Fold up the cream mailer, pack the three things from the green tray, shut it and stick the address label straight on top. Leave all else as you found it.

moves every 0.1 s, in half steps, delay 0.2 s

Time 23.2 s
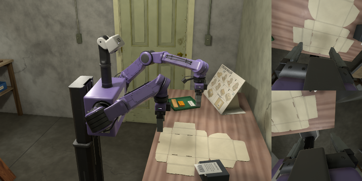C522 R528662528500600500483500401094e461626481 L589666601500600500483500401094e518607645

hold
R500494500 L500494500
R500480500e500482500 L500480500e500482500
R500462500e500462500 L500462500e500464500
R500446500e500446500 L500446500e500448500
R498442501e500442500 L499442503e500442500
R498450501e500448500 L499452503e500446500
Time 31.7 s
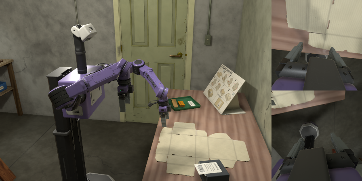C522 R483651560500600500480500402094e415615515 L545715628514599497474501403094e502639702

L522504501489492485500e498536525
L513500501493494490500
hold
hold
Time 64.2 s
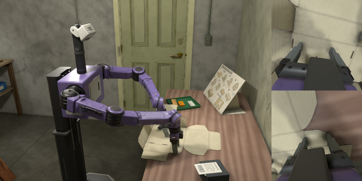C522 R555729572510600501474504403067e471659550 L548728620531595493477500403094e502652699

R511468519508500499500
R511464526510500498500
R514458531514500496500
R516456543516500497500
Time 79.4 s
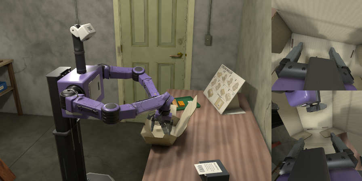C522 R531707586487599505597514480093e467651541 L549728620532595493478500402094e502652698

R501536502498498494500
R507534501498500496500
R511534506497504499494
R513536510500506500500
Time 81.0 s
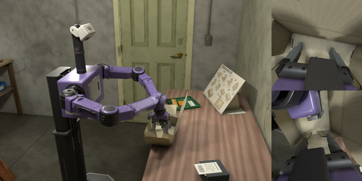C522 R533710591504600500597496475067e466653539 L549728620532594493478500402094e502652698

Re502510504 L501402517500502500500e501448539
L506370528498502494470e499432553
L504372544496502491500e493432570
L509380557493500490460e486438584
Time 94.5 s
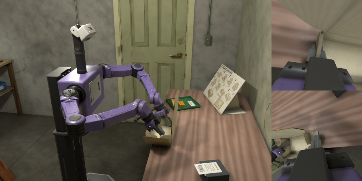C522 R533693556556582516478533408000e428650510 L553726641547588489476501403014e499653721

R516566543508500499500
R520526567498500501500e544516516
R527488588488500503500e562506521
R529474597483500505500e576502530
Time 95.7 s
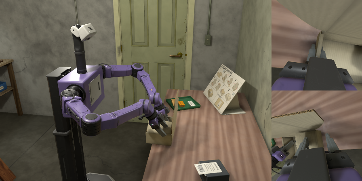C522 R539703582556582516478533408066e446654519 L553726641547588488476499403014e499653721

R509574520471500508500
R507578510442500517500
R505578502425500519500
R505576496422500521500e584500579
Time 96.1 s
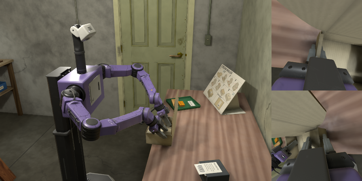C522 R541712587558578524479543412041e446660520 L553726641547588489476500403014e499653721

R505558491429500518500e571500574
R503532488443500514496
R501512482461500510500
R499504478476500506480
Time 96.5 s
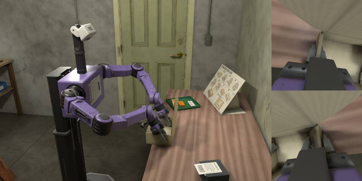C522 R541723588550586492476505403042e458660531 L553726641547588489476500403014e499652721

R499502477
R498508470493500503490
R498510464493502503490
R499510461493502503490
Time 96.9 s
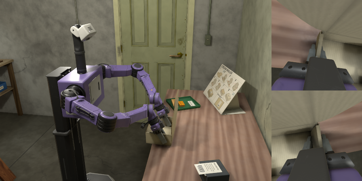C522 R540724586547586480477490403034e462659535 L553726641547588488476499403013e499653721

R499506468501502502490
R500506476506500499490
R501504478506502499476
R502504484504502500500
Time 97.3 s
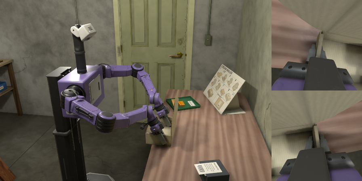C522 R539724584547586480477490403024e460659533 L553726640547588488475500403014e499653721

R504504483
hold
hold
hold
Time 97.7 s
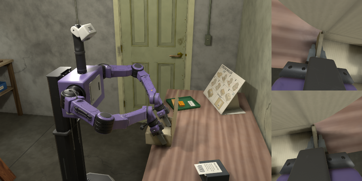C522 R539724583548586484476495403015e459659531 L553726639547588488475500403014e499653720

R502502484504500500500e489506490
R503502486510500498500e481508482
R502500484510500498500
hold
R504500483
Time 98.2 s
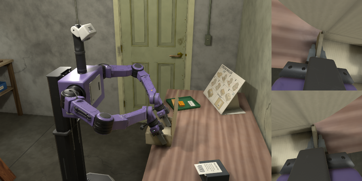C522 R539724583548586486476497403014e458659530 L553726639547588488475500403014e499653720

hold
hold
R503512488503498501506 L510520502499498494506
R505524491 L509518496
R503532492 L508518494
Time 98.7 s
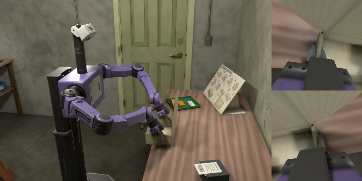C522 R539724583549586487476499403013e457660530 L553726639546588488475500403014e499653720

R503540492
R503546492
R503546492500498500506
R505544491
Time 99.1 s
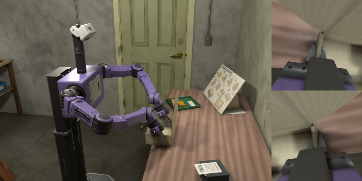C522 R539725583549587488476500403014e457660530 L553726639547588488476500403014e499653719

R505542491
hold
L508518494498498496500
hold
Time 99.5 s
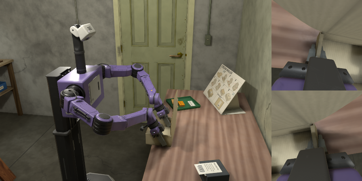C522 R539726583547587488476500403014e458660530 L553726639547588488476500403014e499653719

hold
hold
R507516495498500496504 L511506495498500496504
R506498498498502496500e497502497 L511496495498502496500
R504492498e497502497 L511494495
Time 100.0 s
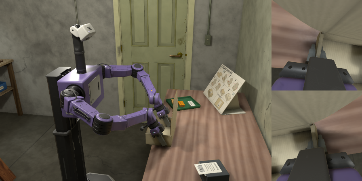C522 R539726583547588488476500403014e458660530 L553726639547588488476500403014e499653719

R504492498499502494500
L506496498498500496500
hold
L500500500
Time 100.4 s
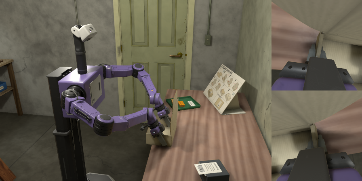C522 R540726583547587487475499403014e457660530 L554726638548587488474500403014e499652720

R501500502
hold
hold
hold
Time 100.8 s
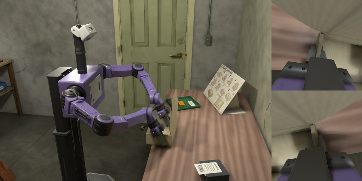C522 R540725583548587487474500403014e457660530 L554725638548587487474500403014e499652720

B504500499
B515500496
B531500492
B545500488
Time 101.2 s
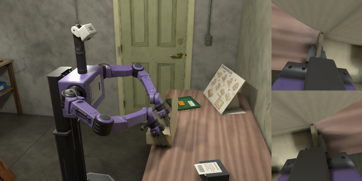C522 R540725583549586487474500403014e457660530 L555725638549586487474500403014e500652720

B554499485
B558499484
B555499486
B547500489
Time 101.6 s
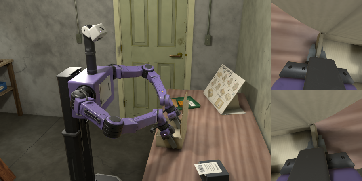C522 R557726573547587485470500404014e470660525 L573725628547587485470500404014e518652713

B534500491
B518500495
hold
hold
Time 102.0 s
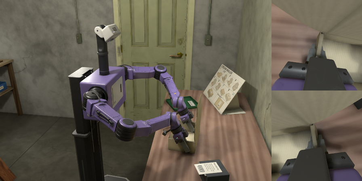C522 R572726565546588484468500405014e485660518 L590726619546587484468500405014e540652705

hold
hold
hold
hold
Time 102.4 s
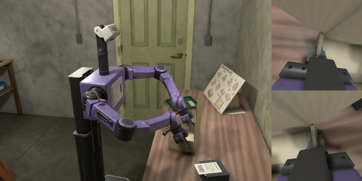C522 R571725565547587484468500405014e486660517 L590725619548586484468500405014e541652704

hold
hold
hold
R505502506500494500500 L492502511500494500500
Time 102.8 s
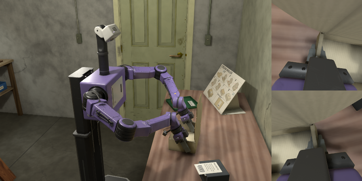C522 R572725564547587484468500405014e486660517 L590725619547587484468500405014e541652704

R509504513499488498500 L486504521499488498500
R509510513499488498500 L484510522499488498500
R506516511 L489518514
R505518504
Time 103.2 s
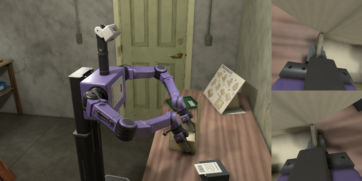C522 R572725565547587485471500404014e486660518 L589725620547587485471500404014e541652705

hold
hold
R501512502 L501512502
hold
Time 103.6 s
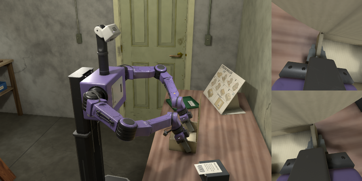C522 R573726566546588487473500404014e487660518 L588726621546588487473500404014e541651705

hold
R502502499500500500500 L502502499500500500500
hold
hold
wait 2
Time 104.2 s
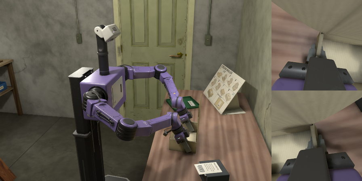C522 R573726566546588487473500404014e487660519 L588726622546588487473500404014e541651705

hold
hold
hold
R500500500500500500500 L500500500
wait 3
R502500499500500500516 L502500499500500500516
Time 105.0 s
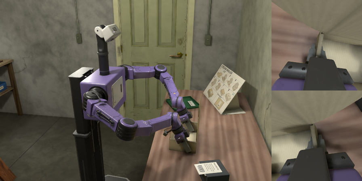C522 R573726566546588487473500404014e487660518 L588726622546588487473499404014e541651705

hold
hold
hold
R500498500499500498500 L500498500
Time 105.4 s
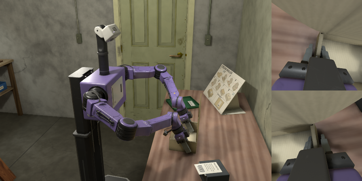C522 R573726566546588487473500404030e487660518 L588726622546588487473499404030e541651705

R497468504 L497470504501500497500
R490430507500500500500 L492434506502500499500
R486392507502498504500e495452487 L484396508502498504500e495450521
R479372507503498510500e496446488 L480376513502498508511e492440524
R475366495504498516500e493438486 L476378537505498513500e485446544
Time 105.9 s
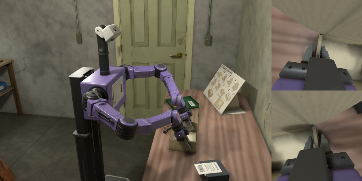C522 R572720567546588487473500404030e487658518 L588721622546588487473500404030e541649706

R470366482507500521503e488436486 L477390568505500518523e487464532
R466368466508500528500e484434486 L476408605507502521500e461460590
R462370457509500531503e482436487 L473422631507506521508e447468606
R462374452509496534500e484438490 L478440649506514520500e433482618
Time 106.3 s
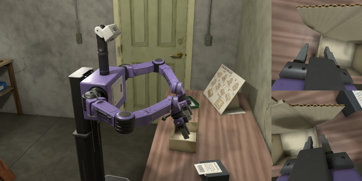C522 R568700565539592490474500404033e485649515 L584702628540591489474500403056e539641712

R464382453509492529500e483444493 L484456655507524517505e426502617
R480410456510476520500e481468490 L495474660507536514500e419516612
R498440461512460505500e477498482 L503490665508546511505e410524605
R516472465514442493500e475526477 L508500667507554510500e410530592
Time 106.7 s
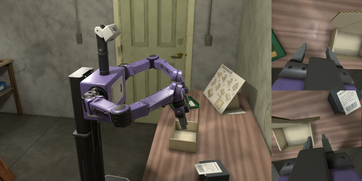C522 R563681558524597495476500403035e482639513 L581692650530595489466500406069e530637730

R526492468514430484500e472544476 L511504668508556507505
R530504471516422478500 L512506670507558505500
R531510473516420474500 L512508670507556505505
R532510474516420474500 L512506670505556506500
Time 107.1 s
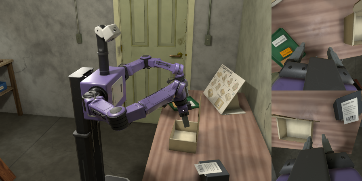C522 R565675553526596510507508401035e478641510 L582692676522596486441501419079e516642745

R532510474517420471500e490544494 L511506668505556506505
R532510474517420471500e504542503 L511506668507558505500
R529510474517418471500e514542511 L511506668507558505505
R527508475517418473500e526536520 L511504668507558505500
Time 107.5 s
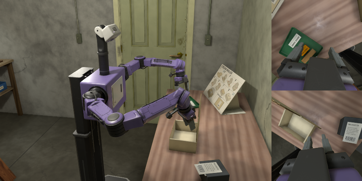C522 R570677549530590531549513414035e476648508 L584693703514597483419501441089e504644753

R526510473516418474500e538526530 L511506664507556505500
R525510474517420473500e549518538 L507504622505542504500
R523508475516422474500e560512550 L504504572
R516508483512442480500e549506542 L501502529
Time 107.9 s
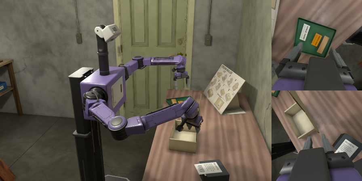C522 R574678545524582551583510445035e479654511 L586694729506598483405500468094e501646755

R508506489507464487500
hold
hold
hold
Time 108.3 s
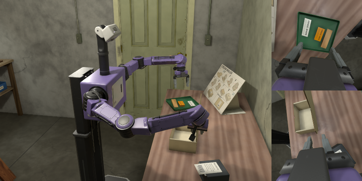C522 R577680542515577563596504473035e487655517 L586694735504598483403500475094e501645755

R501498502
hold
hold
L498498501
R498498501 L496496502
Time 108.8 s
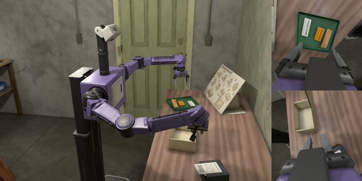C522 R577679542514577563597503474035e487655518 L586694735504598483403500475094e501645755

R496496502 L494494505
hold
R496496502 L495496503
hold
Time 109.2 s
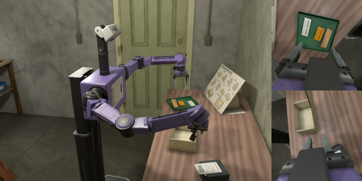C522 R576679542514577563597503474035e487655518 L586693735504598483403500475094e501645755

hold
hold
R499500498 L521524489502504499500
L542550481503506501460
L559572470503510501460
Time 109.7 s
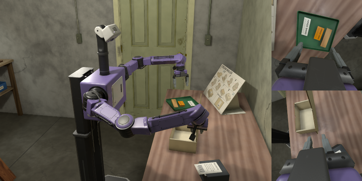C522 R576679542514577563597503474035e487655517 L585693735504598483403500475094e500645755

L567580468503510501460
L567582465504510500487
L566580466504510500500
L562580468504510498500
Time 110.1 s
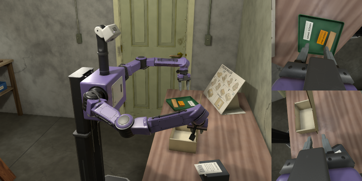C522 R576679542515577563597503474035e487655517 L593702732503599484402499479053e508645751

L555576471504508498500
L539572480
L521564489e529526474
L510560497e512524485
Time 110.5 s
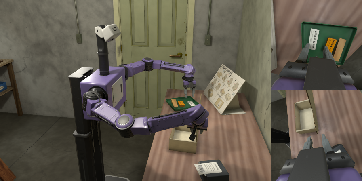C522 R576679542515577563597503474035e487655517 L603714727502599486401499484049e519647743

L503554501e511524490
L500538500
L500522500
R500500500 L500508500500500500500
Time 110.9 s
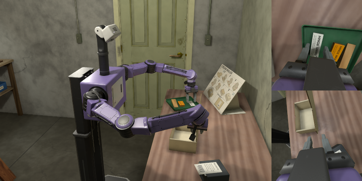C522 R576679542515577563597503474035e487655517 L605724725502599487401500485049e523651739

hold
hold
L500500500500500500480
hold
